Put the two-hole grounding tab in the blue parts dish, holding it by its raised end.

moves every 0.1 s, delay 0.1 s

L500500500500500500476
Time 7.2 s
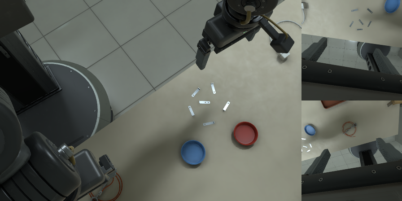C572 R468640257500600500415500447110e403553259 L535655327500600500415500447110e528561383

L499504499499502499500
L497510496497505498460
L495522492495510497469
L493536488493514497460
L492546486491516496500
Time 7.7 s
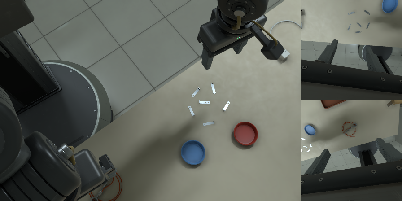C572 R468640257500600500415500447110e404553259 L534662325503600495410500456057e530563384

L492548486490516496464
L491548487489516497500
L491549487489517498500
L492546489489517498500
L494541491489517498500
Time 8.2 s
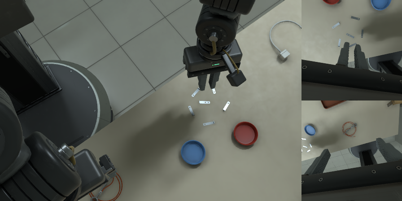C572 R468640257500600500415500447110e404553259 L530686318504597477401500483014e537580382

L496531493490514499500
L498520495492511500500
L499511497495507500500
L499504499
L499500500499501500500
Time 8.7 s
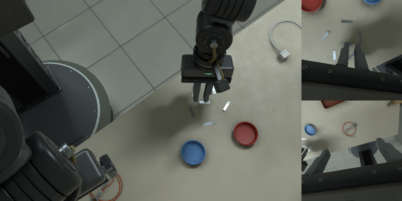C572 R468640257500600500415500447110e404553259 L528699315499594465400500503014e539593386

hold
hold
L500503499
L500507498
L500509497
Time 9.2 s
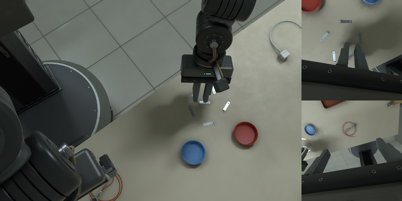C572 R468640257500600500415500447110e404553259 L528699315499593464400500503014e539593387

L500508497
L500507497e502496489
L500504498e501495488
L500503499
L500502499
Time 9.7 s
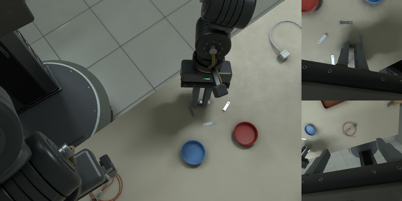C572 R468640257500600500415500447110e404553259 L528703314499593464400500503014e540593381

hold
hold
hold
L500500500500500500486
hold
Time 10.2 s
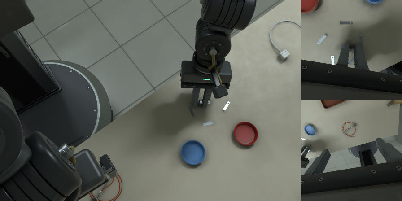C572 R468640257500600500415500447110e404553259 L528703314499593464400500503014e540593381

hold
hold
hold
hold
L499497500
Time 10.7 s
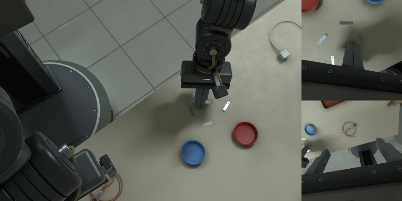C572 R468640257500600500415500447110e404553259 L529703314499593464400500503000e540593381

L499494500
L500490500
L500487500
L499486500
L499488500
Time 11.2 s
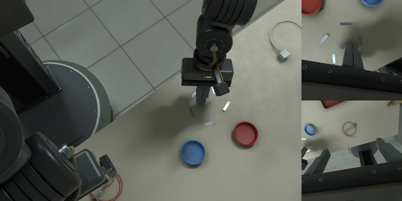C572 R468640257500600500415500447110e404553259 L528699314499593464400500503000e539591383

L500492500
L500496500
hold
hold
L498498494
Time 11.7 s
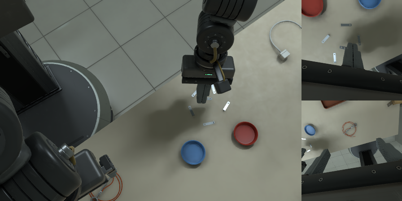C572 R468640257500600500415500447110e404553259 L528696314498593464400500503000e539589384

L497496486
L494494472
L491493459
L489496453
L489499453
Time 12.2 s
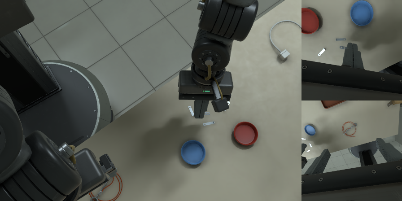C572 R468640257500600500415500447110e404553259 L526694301499593464400500503000e539586372

L489504456
L490508462
L494511475
L497511487e496505478
L499511496e496500484
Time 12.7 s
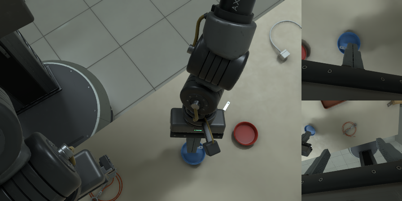C572 R468640257500600500415500447110e404553259 L521698282499593464400500503000e537586346

L500510500e495498484
L500509500e495497485
L500507500500500499500e496498488
L500504500e498499494
Le499498498
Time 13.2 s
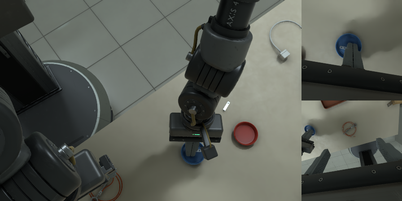C572 R468640257500600500415500447110e404553259 L521702282499593464400500503000e535585340

hold
hold
hold
L500500500500500500510
L500500500500500500509
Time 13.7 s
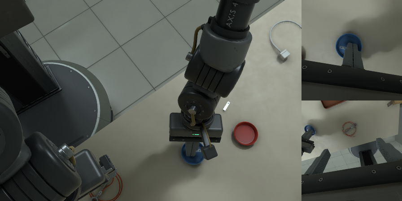C572 R468640257500600500415500447110e404553259 L521702282499593464400500503000e534584339

hold
hold
L499497500
L499493500
L500486501
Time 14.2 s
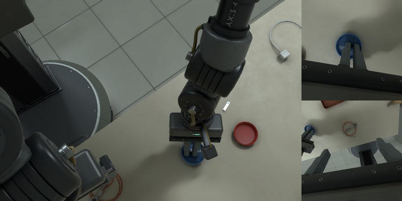C572 R468640257500600500415500447110e404553259 L521702282499593464400500503008e534584339

L500477504
L500469507
L500464511
L500463513500500500540
L500465512500500500540
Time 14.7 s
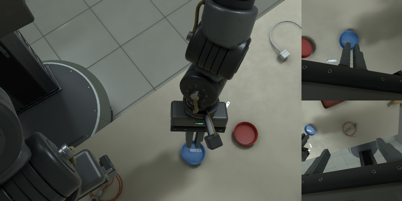C572 R468640257500600500415500447110e404553259 L521688286499593464400500503008e533575346

L500472510501500500540
L500482506501500500540
L500491503500500500540
L500497501500500500540
L500499500500500500540
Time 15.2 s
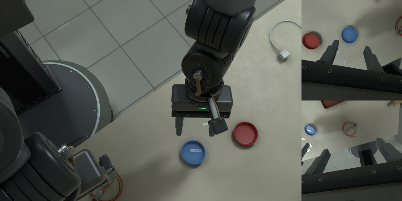C572 R468640257500600500415500447110e404553259 L521678289499593464400501503067e531566355

L500499500500500500536
hold
hold
hold
hold
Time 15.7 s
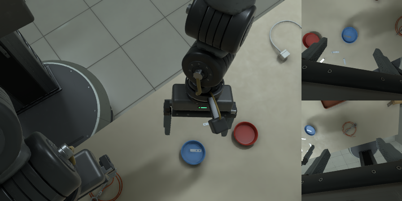C572 R468640257500600500415500447110e404553259 L521677289499593464400501503110e531566355

hold
hold
L499500500
hold
hold
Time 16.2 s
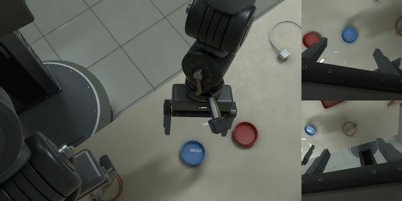C572 R468640257500600500415500447110e404553259 L521677289499593464400500503110e531566355

L500500500
hold
hold
hold
hold
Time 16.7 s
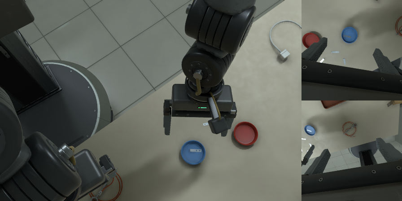C572 R468640257500600500415500447110e404553259 L521677289499593464400500503110e531566355

hold
hold
hold
hold
hold
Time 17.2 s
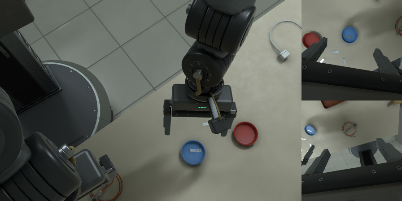C572 R468640257500600500415500447110e404553259 L521677289499593464400500503110e531566355

done
